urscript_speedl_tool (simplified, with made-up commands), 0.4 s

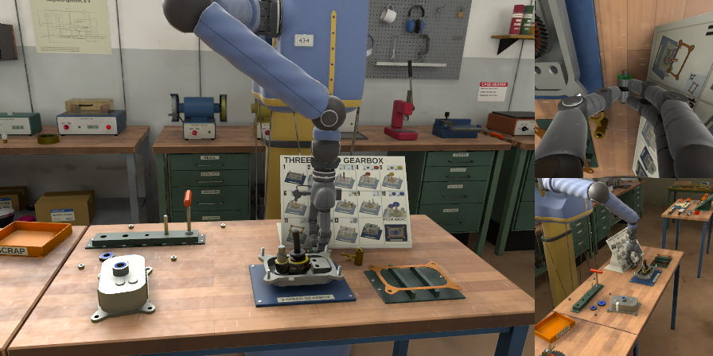R 160 506 1005, 0 100 -6, -5 6 100, 10, tips 0 -17 176, 15 15 178, -15 15 178. Base. Camera 552, 1 31 95, 100 -2 0

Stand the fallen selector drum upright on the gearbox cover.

speedl(in_tool([-0.001, 0.001, 0.025, 0.00, 0.00, 0.00]), a=5)
rq_move(238)
set_thumb([0.000, 0.000, 0.000])
set_index([0.000, 0.000, 0.000])
set_middle([0.000, 0.000, 0.000])
set_base([0.000, 0.000, 0.000])
